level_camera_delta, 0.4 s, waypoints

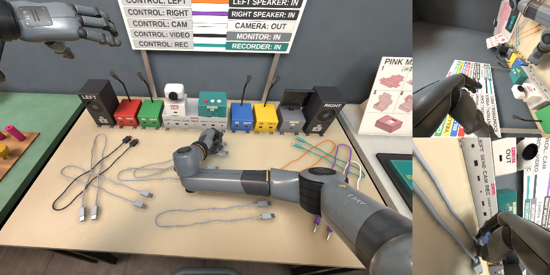R 52 584 451, 67 70 25, -7 -27 96, 0, tips 14 37 122, 25 61 124, 6 44 73, -13 40 64. L -270 200 448, 5 68 73, -95 26 -18, 96, tips 17 13 122, 29 -106 123, 6 -107 125, -18 -107 121. Base. Head 0 50. Camera 600, 0 77 64, 100 0 0

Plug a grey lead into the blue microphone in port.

R501501499500498500500t505521491i498477490m500500495r500500495 L500500500499499500500 B500500500 E500499
